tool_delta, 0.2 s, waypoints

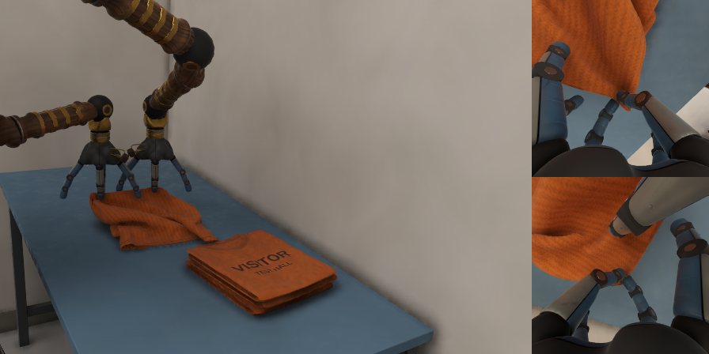R -340 592 1697, 0 100 -1, -23 1 97, 0, tips 0 -1 177, 116 0 177, 1 18 176, -116 0 177. L -492 592 1599, 0 100 -1, 22 -1 -97, 1, tips 0 3 178, 116 0 177, -1 -18 176, -116 0 177. Base. Camera 1489, 2 30 96, 100 -7 0

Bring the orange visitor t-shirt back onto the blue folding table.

R511515513499500500500t500526479i500500500m500464474r499500500 L490486513500500500499t500473479i500500500m501536473r500500500 B500500500
